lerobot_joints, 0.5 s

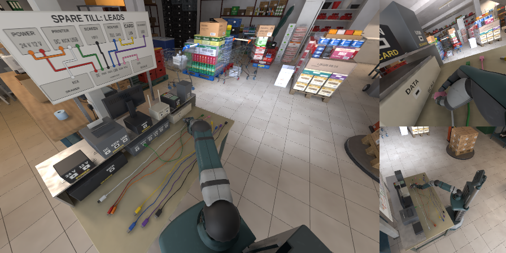R joints 21 74 65 -29 73, 838 -256 29, 85 29 -43, 33 -94 1, 0, tips 12 35 124, 16 60 125, 6 38 70. Torso joints 657. Base. Head -28 42. Camera 14 134 766, 66 -35 -67, -47 -88 0
{"j1.pos": 20.8, "j2.pos": 73.9, "j3.pos": 65.3, "j4.pos": -29.5, "j5.pos": 73.4, "grip.pos": 0, "thumb_x.pos": 11.5, "thumb_y.pos": 34.9, "thumb_z.pos": 124.0, "index_x.pos": 15.7, "index_y.pos": 60.1, "index_z.pos": 125.1, "middle_x.pos": 5.9, "middle_y.pos": 37.9, "middle_z.pos": 70.3, "t1.pos": 656.9, "forward.pos": 0.0, "left.pos": 0.0, "turn_left.pos": 0.0, "pan.pos": -28.1, "tilt.pos": 42.0}

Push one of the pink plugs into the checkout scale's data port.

{"j1.pos": 21.0, "j2.pos": 68.1, "j3.pos": 67.1, "j4.pos": -18.4, "j5.pos": 67.0, "grip.pos": 0, "thumb_x.pos": 16.3, "thumb_y.pos": 61.2, "thumb_z.pos": 113.3, "index_x.pos": 20.4, "index_y.pos": 34.7, "index_z.pos": 114.2, "middle_x.pos": 5.8, "middle_y.pos": 38.1, "middle_z.pos": 70.6, "t1.pos": 656.9, "forward.pos": -0.1, "left.pos": 0.0, "turn_left.pos": 0.0, "pan.pos": -28.1, "tilt.pos": 42.0}
